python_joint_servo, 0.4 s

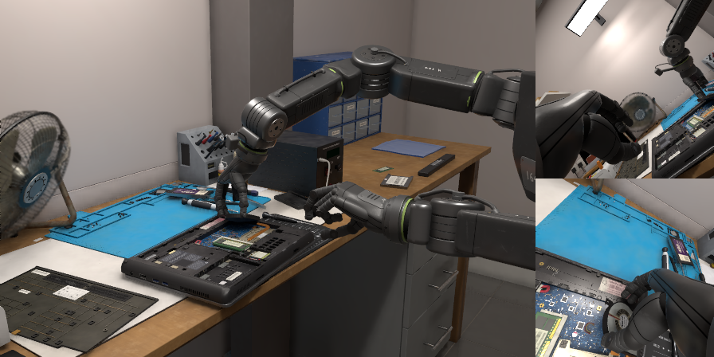R joints 104 37 -120 75 84 -65 100, 644 -261 55, -1 33 -94, 56 -78 -28, 53, tips 14 6 105, 18 72 105, 4 72 105, -8 35 51, -18 33 47. L joints 81 57 -97 123 -23 -28 104, 539 62 146, 59 -49 -64, -49 41 -77, 23, tips 13 -22 105, 20 -57 106, 5 -57 105, -8 -34 55, -18 -33 50. Torso joints 565. Camera 730 846 450, -14 -95 -28, -99 14 0
right.servo_j([1.823, 0.652, -2.087, 1.305, 1.473, -1.132, 1.737])
right.gripper.move(0.053)
right.move_thumb(0.014, 0.006, 0.105)
right.move_index(0.018, 0.072, 0.105)
right.move_middle(0.004, 0.072, 0.105)
right.move_ring(-0.008, 0.035, 0.051)
right.move_little(-0.018, 0.033, 0.047)
left.servo_j([1.415, 0.994, -1.688, 2.153, -0.405, -0.490, 1.812])
left.gripper.move(0.023)
left.move_thumb(0.013, -0.022, 0.105)
left.move_index(0.020, -0.057, 0.106)
left.move_middle(0.005, -0.057, 0.105)
left.move_ring(-0.008, -0.034, 0.055)
left.move_little(-0.018, -0.033, 0.050)
torso.move(0.565)

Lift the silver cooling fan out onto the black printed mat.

right.servo_j([1.769, 0.701, -2.015, 1.260, 1.557, -1.033, 1.487])
right.gripper.move(0.049)
right.move_thumb(0.013, 0.011, 0.105)
right.move_index(0.018, 0.071, 0.105)
right.move_middle(0.003, 0.072, 0.105)
right.move_little(-0.018, 0.033, 0.046)
left.servo_j([1.415, 0.993, -1.689, 2.151, -0.405, -0.490, 1.812])
left.move_middle(0.005, -0.056, 0.105)
left.move_ring(-0.008, -0.035, 0.055)
